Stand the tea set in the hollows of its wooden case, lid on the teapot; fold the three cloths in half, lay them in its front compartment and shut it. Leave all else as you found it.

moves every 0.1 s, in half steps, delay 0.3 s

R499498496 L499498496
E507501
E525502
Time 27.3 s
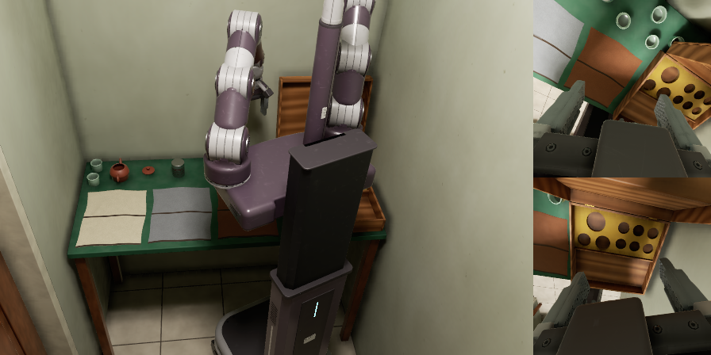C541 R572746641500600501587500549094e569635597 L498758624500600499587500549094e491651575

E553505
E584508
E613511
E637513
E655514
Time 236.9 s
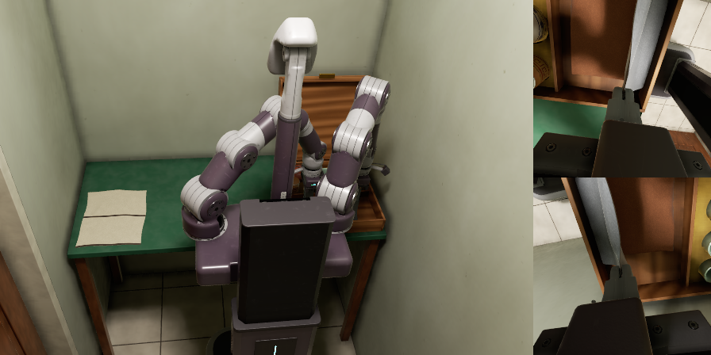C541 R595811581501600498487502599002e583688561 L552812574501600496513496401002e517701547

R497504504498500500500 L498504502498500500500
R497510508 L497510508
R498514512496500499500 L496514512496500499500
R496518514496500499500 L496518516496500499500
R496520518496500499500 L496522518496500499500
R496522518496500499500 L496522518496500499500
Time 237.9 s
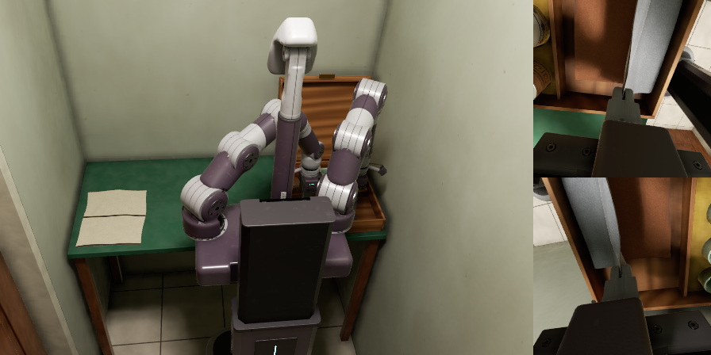C541 R594816585501600494487506599002e584695567 L552817579501600492513492401002e518708552

R495522520496500499500 L496522518496500497500
R495520520496500499500 L496522518496500497500
R495520520496500499500 L495520520496500499500
R495520520496500499500 L495520520494500499500
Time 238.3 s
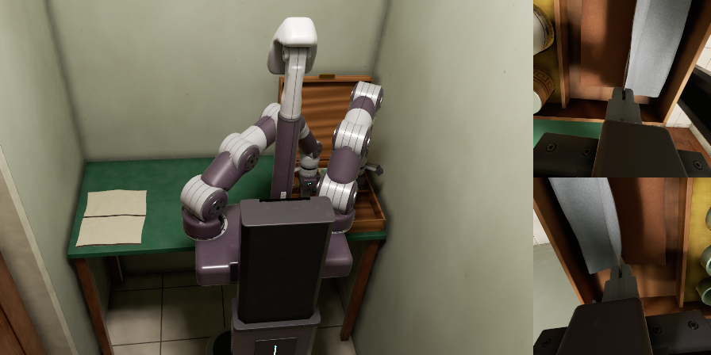C541 R593822590502599489487511599002e583700573 L551823584501599487513487402002e518714557

R495520520494500499500 L495520520
R497520520 L495520520496500499500
R495520520496500497500 L493520519496500499500
R496518518496500497500 L496518518496500499500
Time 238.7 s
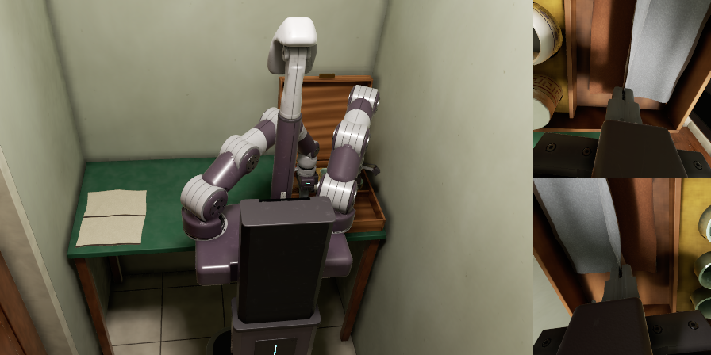C541 R592827595502599486487514598002e582706577 L551828588502599483513483402002e517721561

R496514514496500499500 L496516516496500497500
R497508510498500500500 L497510510
R497504506 L497506506498500500500
hold
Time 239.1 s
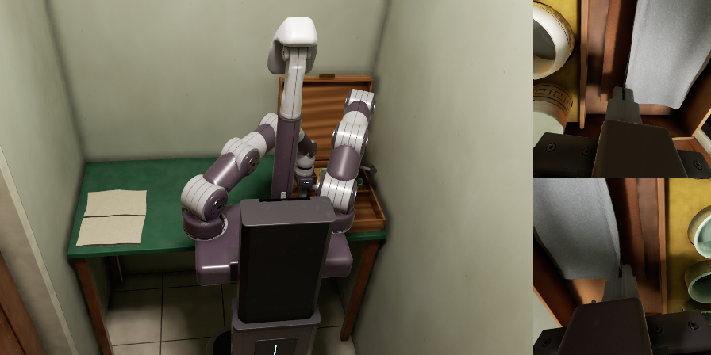C541 R592832599503598482487518597002e581712581 L550832592502598480513480403002e516728564

R500498500
hold
hold
R498498498498500500514 L498498498500500500514
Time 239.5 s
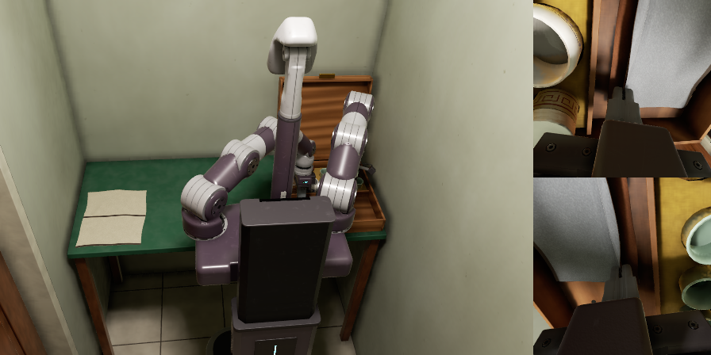C541 R592833601503598481487519597002e581715583 L550834594502598478513478403002e516732565

hold
R498498498500500500500
hold
hold
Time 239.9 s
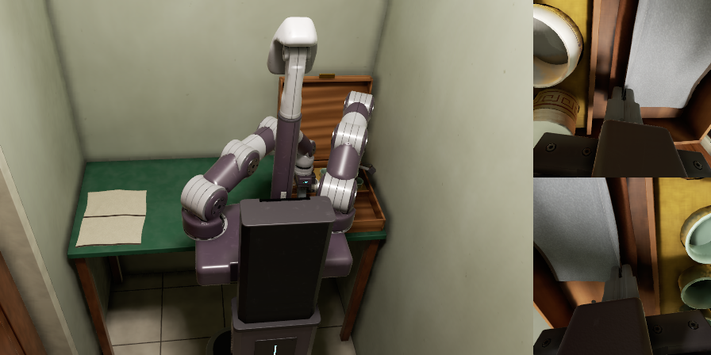C541 R592833601503598481487519597002e581715583 L550834594502598478513478403016e516732565

hold
hold
R498492498 L498492498
R498486498 L498486498
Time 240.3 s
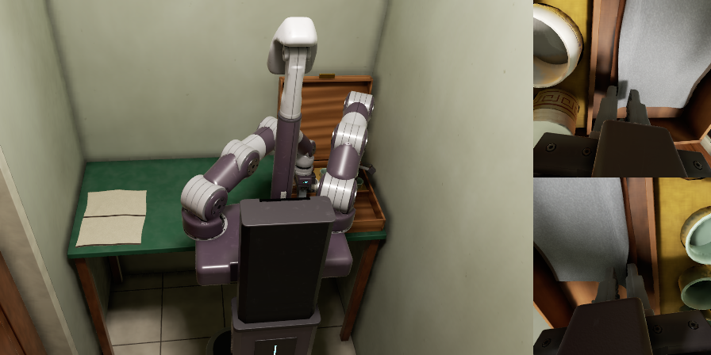C541 R592833601503598481487519597016e581715583 L550834594502598478513478403016e516732565

R498474498 L498476498
R498466498500500500504 L498466498502500500504
R497456495504500501500 L497456495506500501500
R495452493510500501510 L495450493512500502508
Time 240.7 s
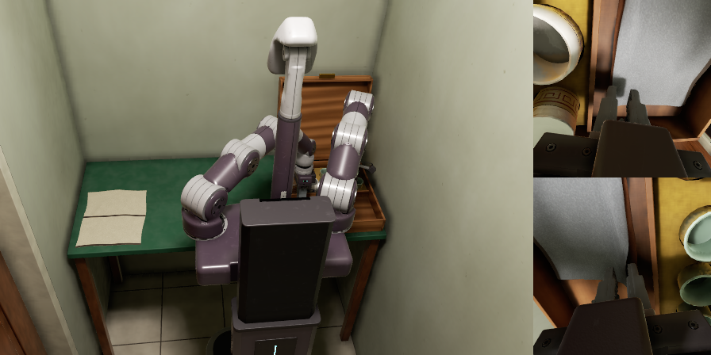C541 R592832601503598481487519597016e581714582 L550832594502598478513478403016e516731565

R493450491516500502500 L493448491516500500500
R491452491518500502506 L491450489520500501506
R491456491518500502500 L491456491520500503500
R493462491514500502500 L493462491518500502500
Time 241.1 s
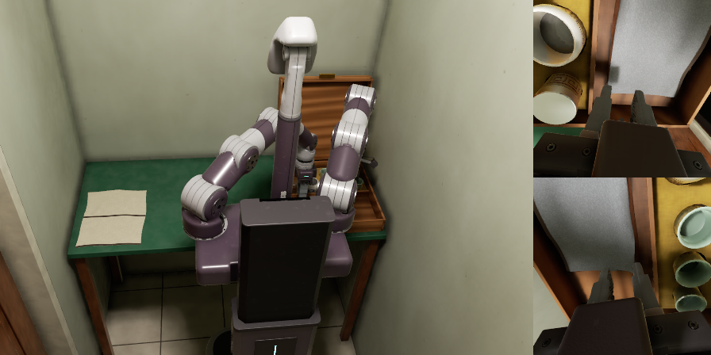C541 R591823601502599486487515598028e580706579 L549823594502599484513484402028e515722563

R495472493510500501500 L495472493512500502500
R494482497506500503500 L497482495508500501500
hold
R498496498502500500503
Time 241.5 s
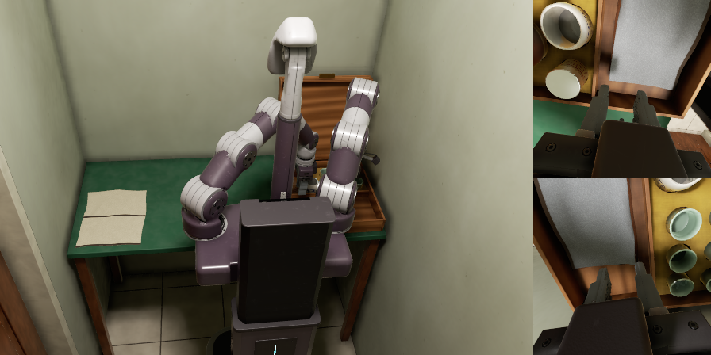C541 R590814599501600497487503599034e579696571 L548815592501600498513498401034e514709557

hold
hold
hold
hold
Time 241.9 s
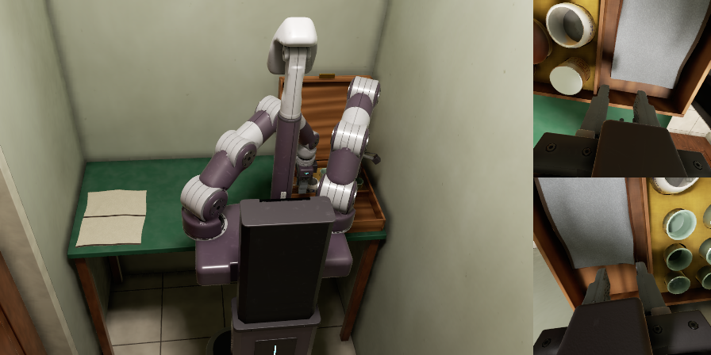C541 R589813599500600499487501599037e579694569 L548814592501600500513500401034e514707555

hold
B500501500
B500507500
B500518500
B500532500
B501544500
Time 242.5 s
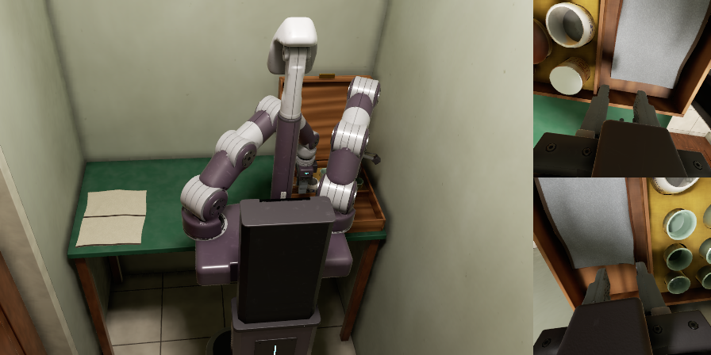C541 R589813599500600500487500599037e579694569 L548814592500600500513500401034e514707555

L490496497 B501554501
B500561501
B500565501
B501565500
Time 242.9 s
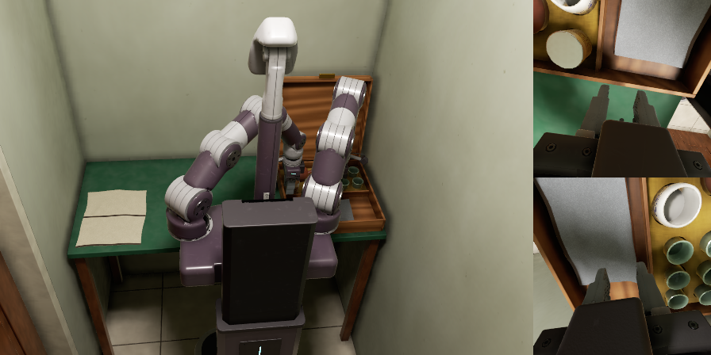C541 R575813597500600500487500599037e567693567 L533814590500600500513500401034e502706554

B501563501
B500558501
B500550501
B501539500
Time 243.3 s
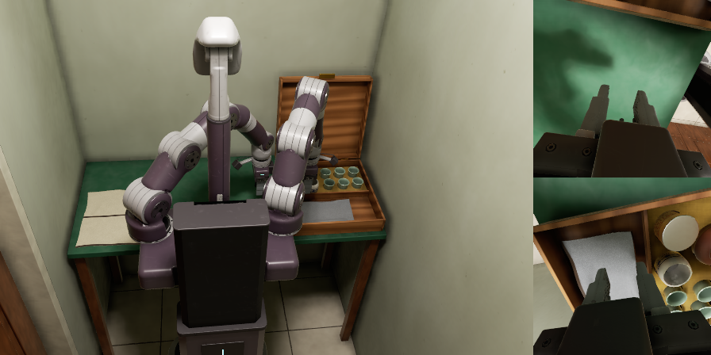C541 R548813594500600500486500599037e541694564 L506814587501600500514500401034e476707550

B501527500
B500514500
hold
hold
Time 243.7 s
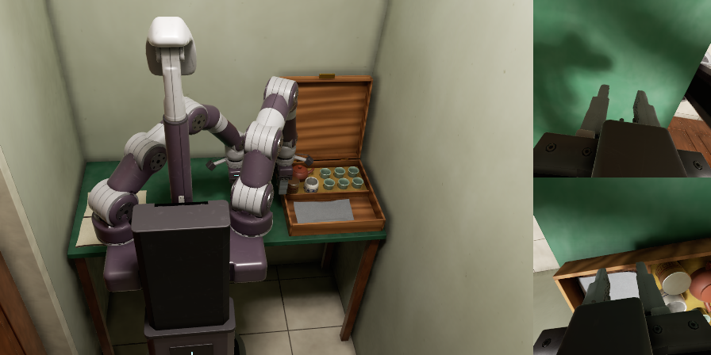C541 R528813591501600500486500599037e520694562 L486813584501600500514500401034e454707548

hold
hold
R494496499
hold
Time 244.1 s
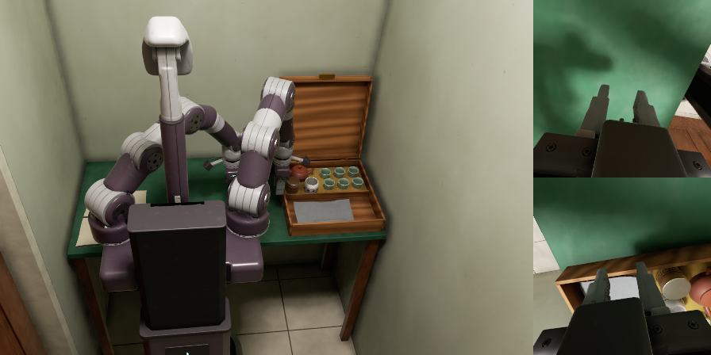C541 R527813591500600500486500599037e516694561 L485814584500600500514500401034e451707547

hold
hold
R494498497 L494498497500496500500
R486498496 L486498496500492500500
